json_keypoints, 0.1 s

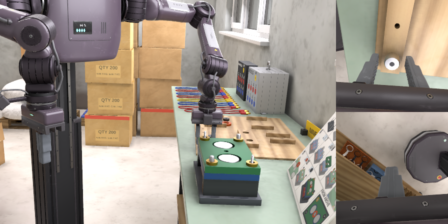R 370 -299 167, 0 0 -100, -100 0 0, 0. L 338 360 45, 0 0 -100, 73 68 0, 44. Base. Camera 1102 -676 491, -66 71 -26, 73 69 3
{"right": {"points": [369.4, -299.7, 287.1, 379.7, -299.4, 167.1, 359.7, -299.5, 167.0]}, "left": {"points": [338.6, 360.1, 164.7, 361.7, 382.0, 44.6, 315.1, 338.4, 44.7]}, "base": [0.0, 0.0, 0.000]}

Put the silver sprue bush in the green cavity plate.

{"right": {"points": [369.4, -299.6, 287.0, 379.8, -299.4, 167.1, 359.4, -299.5, 167.0]}, "left": {"points": [338.4, 360.1, 164.9, 351.0, 372.0, 44.9, 325.6, 348.2, 44.9]}, "base": [-0.1, 0.1, 0.000]}
